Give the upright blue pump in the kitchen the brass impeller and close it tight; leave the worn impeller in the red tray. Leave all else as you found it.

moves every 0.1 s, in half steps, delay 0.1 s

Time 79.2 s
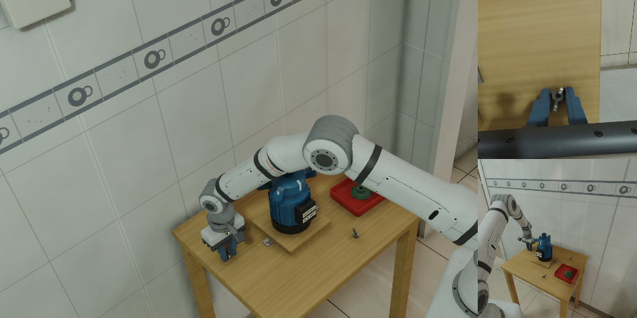C541 R458805493501600500422501437016e525687465

hold
hold
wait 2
R500468500501494502500
R502436499501486502500
R502406499500476500500
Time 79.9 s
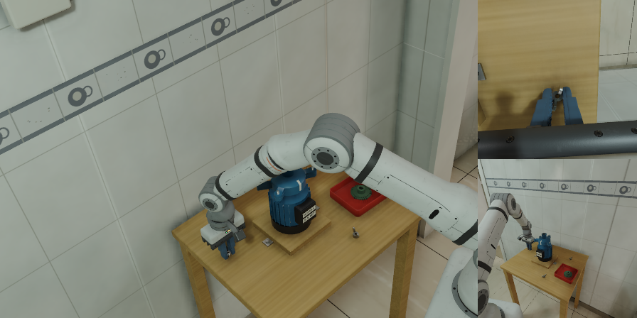C541 R458801493500600501424500435014e526686465

R502396499499468498500
R500390500499462498500
R503390500500462500500
R508394501500462500500
R518400503500462500500
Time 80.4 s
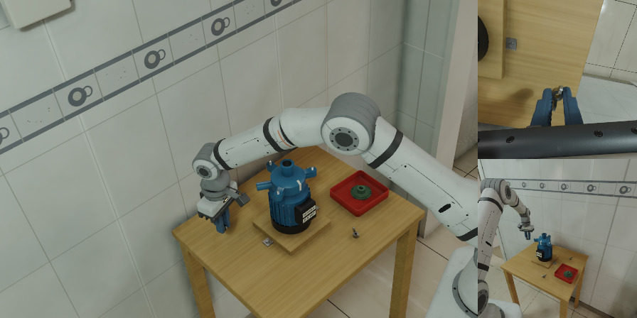C541 R459774493500600500447500415014e534672462

R538416508499462498500
R558432515499462498500
R579448521500462500500
R593456523500462500500
R601462524502462499500
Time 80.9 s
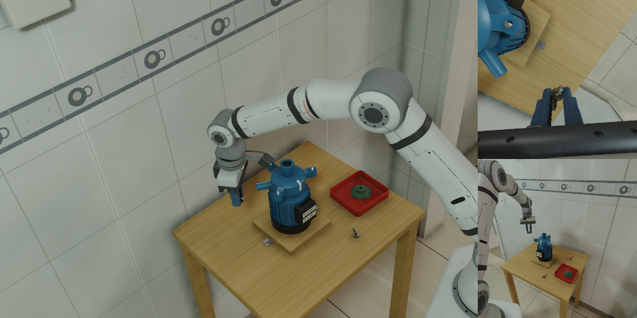C541 R473755497499600500480500402014e547658459

R600468525500464497500
R586478521500466497500
R568492517500470500500
R539512510500480500500
R515526506
